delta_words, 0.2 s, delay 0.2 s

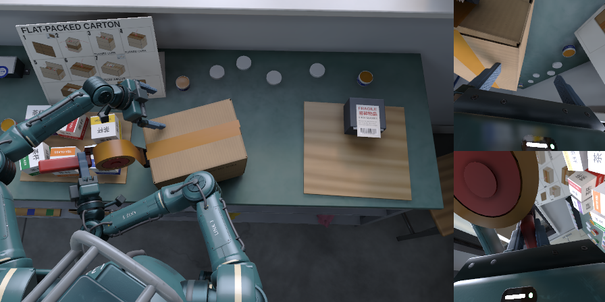R -401 1004 298, -29 0 96, -39 91 -11, 22. L -210 1041 466, 55 82 14, -27 1 96, 110. Base. Camera 1265, 0 95 30, 100 0 0

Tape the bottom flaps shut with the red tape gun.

R left 16 up 20 near 3 tipright 1 close 21 L down 5 near 1 tipleft 1 open 1 B500500500
